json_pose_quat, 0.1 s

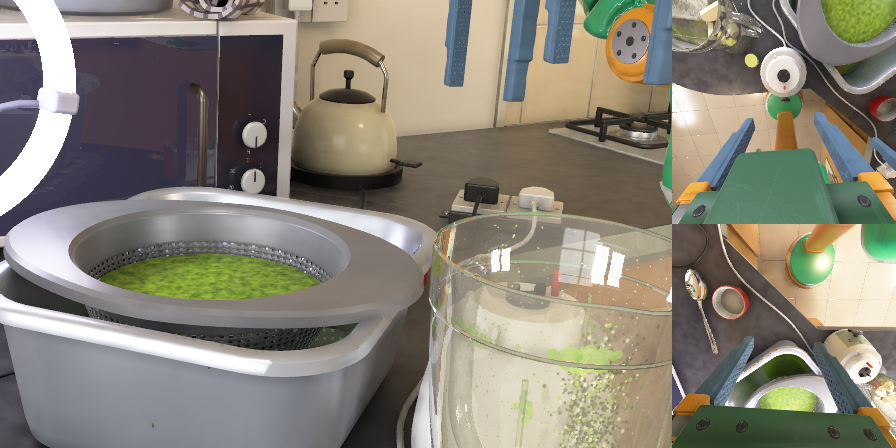R 236 -244 256, 3 2 -100, 8 100 3, 80. L 329 -25 314, 0 0 -100, 0 -100 0, 80. Camera 874 437 399, -55 -78 -30, -83 56 6
{"right": {"position": [0.236, -0.244, 0.256], "rotation": [0.017, 0.040, 0.999, 0.012], "gripper": 0.080}, "left": {"position": [0.329, -0.025, 0.314], "rotation": [0.001, 1.000, 0.001, 0.000], "gripper": 0.080}}

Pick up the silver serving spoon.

{"right": {"position": [0.262, -0.251, 0.252], "rotation": [0.058, 0.135, 0.988, 0.053]}, "left": {"rotation": [0.001, 1.000, 0.000, 0.000]}}
